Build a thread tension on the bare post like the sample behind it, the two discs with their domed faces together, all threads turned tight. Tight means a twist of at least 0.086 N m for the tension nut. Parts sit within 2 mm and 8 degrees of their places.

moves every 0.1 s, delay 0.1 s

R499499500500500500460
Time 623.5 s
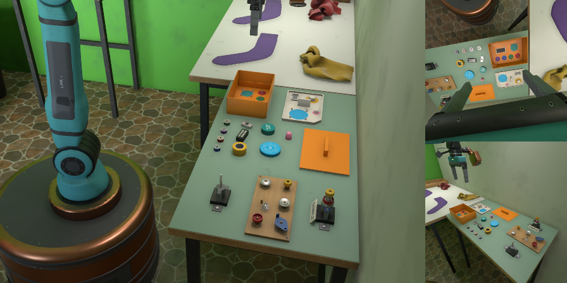C537 R530625563500600500518500598110

R499501496500501499460
R499503489500502498460
R500509476499504496460
R502515462499506495500
R503520450498509493500
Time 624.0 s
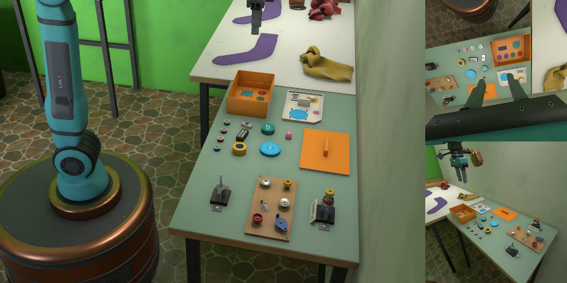C537 R531627558502600500521500598040

R504524443498510492500
R504524440497511491500
R503525439496511491500
R503525438496511491500
R503525439496511491500
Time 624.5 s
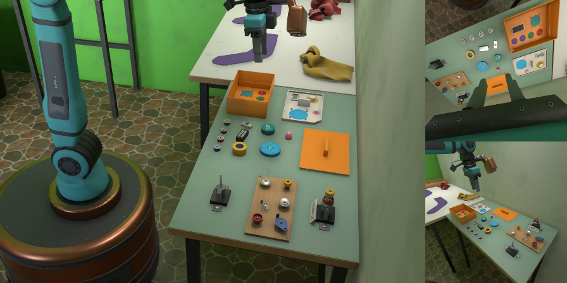C537 R533638534513599495536500593040

R504525439496510491500
R504526439495511491500
R504525439494511491500
R504525439494511492500
R504525439494511492500
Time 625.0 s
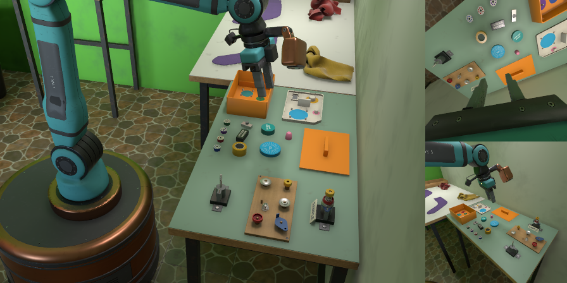C537 R535650507525596486550499586040

R504525439494511492500
R503525439494511492500
R503525439494510492500
R504526439494511493500
R504526439493511493500
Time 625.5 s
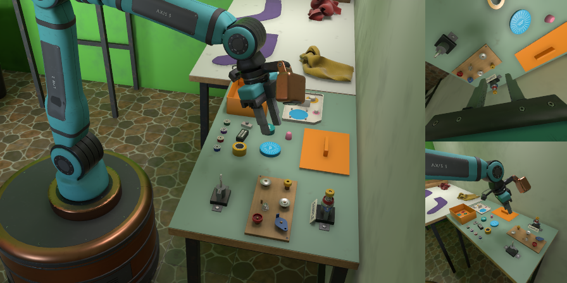C537 R536661481532591475563499578040

R504526440493511493500
R504528442492511493500
R504530443492511493500
R504533444492511494500
R504533446492511494500
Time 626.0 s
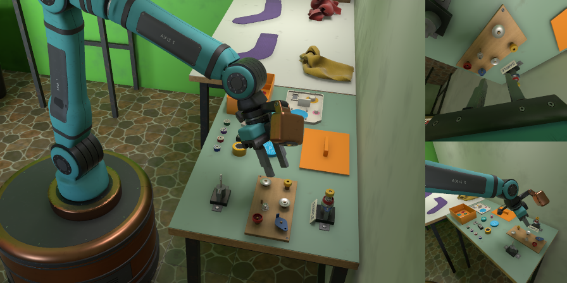C537 R538674455535585460575499566040

R503533449493510495500
R503528458493509495500
R502522469495506497500
R501512483496504498500
R500505493
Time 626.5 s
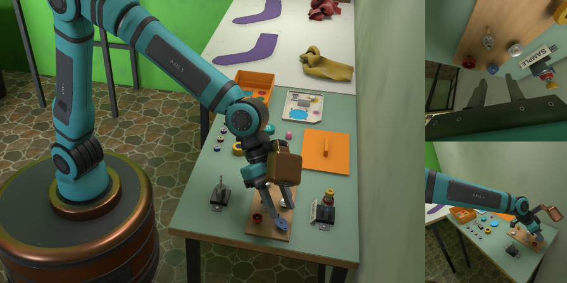C537 R539687436535578449583500556040

hold
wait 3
R499498501
R499496502
hold
hold
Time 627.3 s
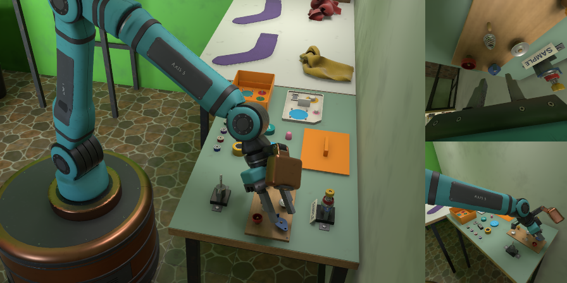C537 R539687435535578447584500555040

R499498501
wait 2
R500505500
R500511500
R500517500
R499516501
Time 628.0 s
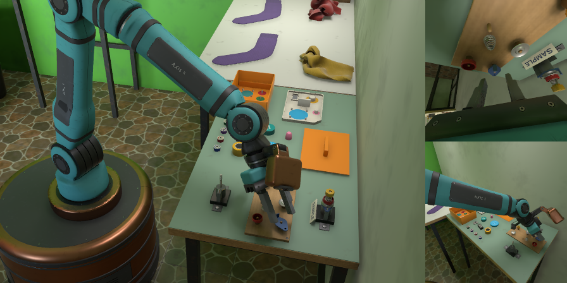C537 R539689435535578447584500555040

R499511501
hold
hold
hold
R499498501500500500486
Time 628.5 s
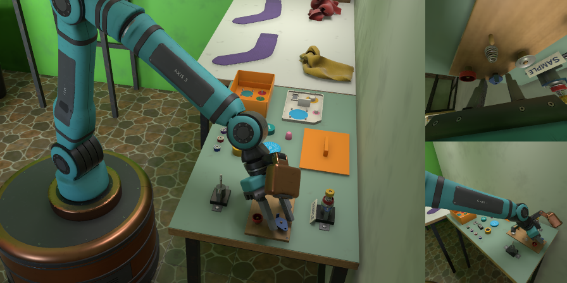C537 R539694435535578447584500555040

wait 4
R499498501500500500497
hold
hold
R499491501500501500500
R497483502500503500500
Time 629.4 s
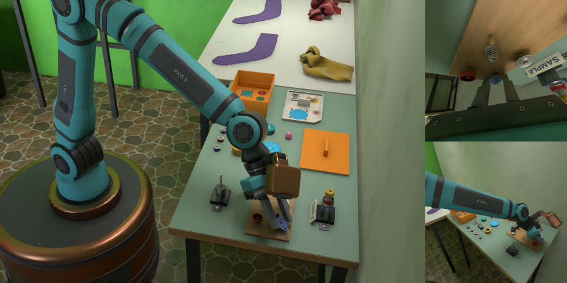C537 R539693435535578447584500555028

R486473511500510500500
R472469521500516500500
R459468531500521500500
R451469536500522500500
R448472538500522500500
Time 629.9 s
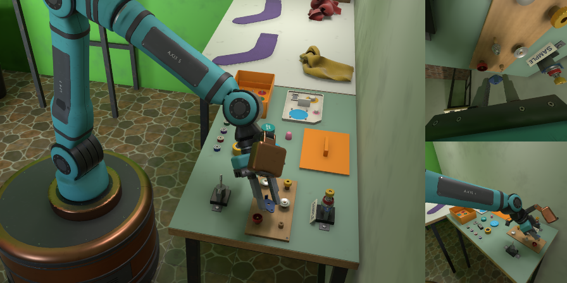C537 R530683442524578442592500538028

R447475539500522500500
R447480538500522500500
R450488537500522500500
R462499528500519501500
R477508518500514501500
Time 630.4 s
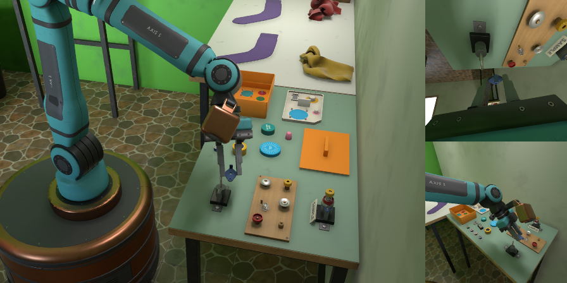C537 R508674458505577437600499507028

R489510508500509501500
hold
hold
hold
hold
R500502500501501501500
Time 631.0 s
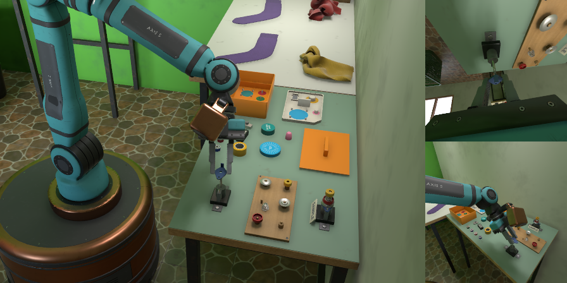C537 R504677461498577437600500496028

R500506501501502502500
R500511501
R499515501
R499519501
R499522501
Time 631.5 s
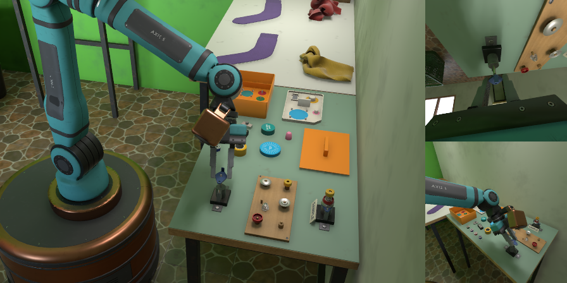C537 R504681461495578437600502494028

R499520501
R500514500
R499507500
R499502501500500500508
R499500501
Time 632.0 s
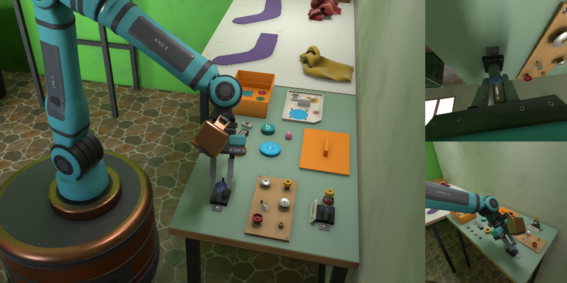C537 R504688461495578437600502494032

hold
hold
R499492501
R499483501
R500468501500499499500
R505458502500499499504
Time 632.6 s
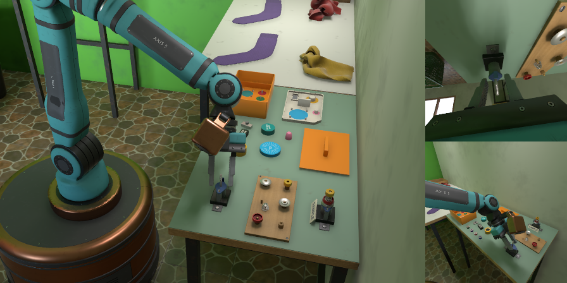C537 R504685461495578438600502494036

R520462507501498499500
R537477514501498499500
R549501517
R552518518500498500500
R549527517
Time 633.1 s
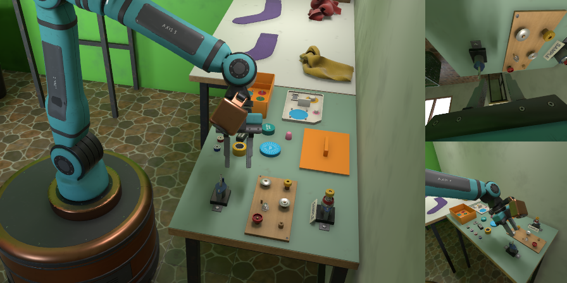C537 R517676465498579438600500497040

R544529516500498499500
R534523513
R523517509501499499500
R511508505
hold
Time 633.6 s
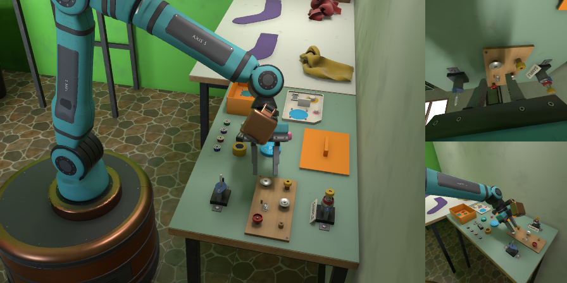C537 R533687470499579438600500499040

hold
hold
R499504501
R499510501
R499515501
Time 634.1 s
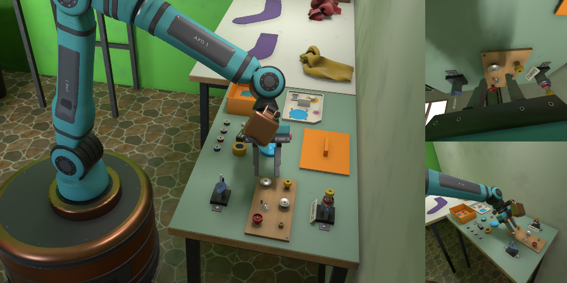C537 R533688471499579439600500499040

R500515500
R500510500
hold
R499500501
hold
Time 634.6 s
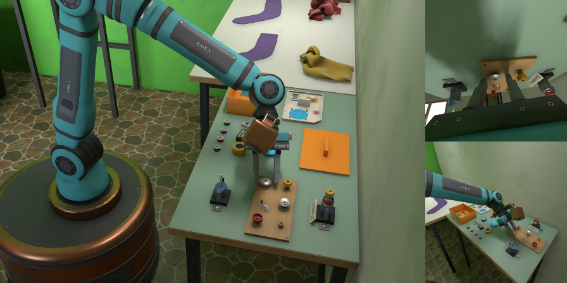C537 R533693471499579439600500499040

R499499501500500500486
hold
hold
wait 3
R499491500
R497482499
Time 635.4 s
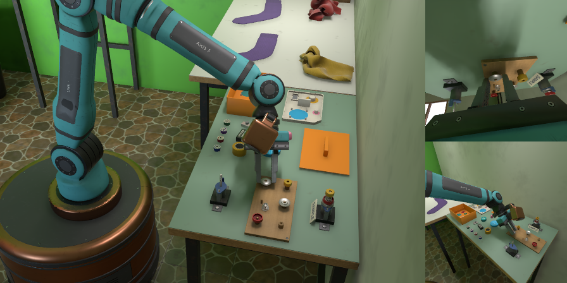C537 R533693471499579439600500499028

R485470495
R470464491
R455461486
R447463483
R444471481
